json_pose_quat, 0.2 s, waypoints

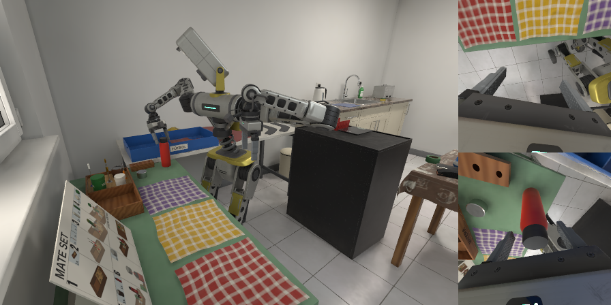R 113 -422 173, -6 34 -94, -98 -18 0, 86. L 250 320 306, 0 0 -100, -64 -77 0, 110. Base. Camera 902 746 592, -73 -58 -35, -62 78 -1
{"right": {"position": [0.113, -0.422, 0.173], "rotation": [0.113, -0.757, 0.630, 0.133], "gripper": 0.086}, "left": {"position": [0.250, 0.320, 0.306], "rotation": [0.002, -0.941, 0.338, -0.001], "gripper": 0.110}, "base": [0.000, 0.000, 0.000]}

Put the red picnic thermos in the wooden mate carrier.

{"right": {"position": [0.112, -0.417, 0.149], "rotation": [0.113, -0.757, 0.630, 0.132]}}
